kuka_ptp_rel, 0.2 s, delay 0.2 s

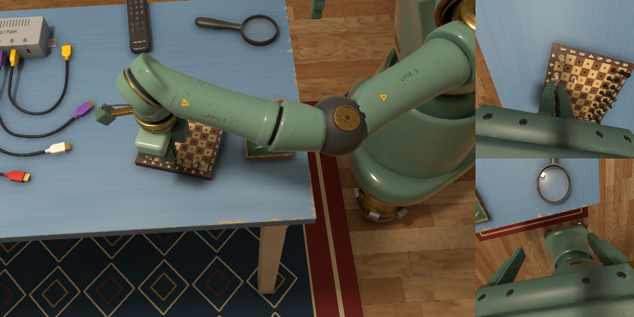R joints 141 4 -89 104 -94 104 -113, 409 54 914, 0 0 -100, 0 -100 0, 110. L joints 109 36 -70 55 124 -130 47, 702 351 824, 0 0 -100, -28 -96 0, 5. Torso joints 104. Camera 583 780 1600, -1 -47 -88, -100 6 -2

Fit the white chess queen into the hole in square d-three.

L: PTP_REL {A1 1.06, A2 -0.07, A3 -0.89, A4 1.94, A5 2.18, A6 -1.16, A7 3.06}
L: GRIP(0.0)
